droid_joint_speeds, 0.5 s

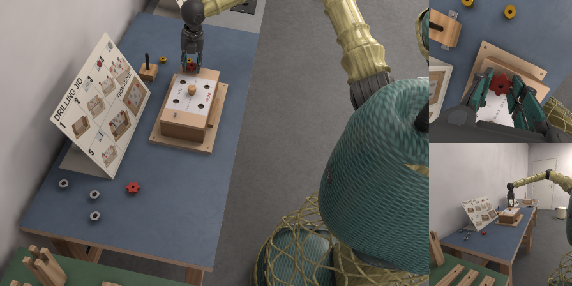R joints 141 67 32 109 -76 -76 119, 654 -485 134, 0 0 -100, -100 -2 0, 38. Torso joints 590. Base. Camera 560 635 1115, -2 -61 -79, -99 -7 7

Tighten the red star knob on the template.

[0.08, -0.06, -0.13, 0.00, 0.06, 0.07, 1.53, 1.00, -0.001, 0.000, 0.000, 0.000]
